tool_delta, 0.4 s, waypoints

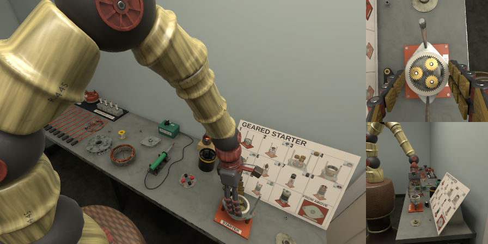R 212 599 339, 29 94 -16, -50 0 -87, 70. Base. Camera 710, 1 60 80, 100 -2 0

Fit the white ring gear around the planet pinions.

R497500509500500500490 B500500500
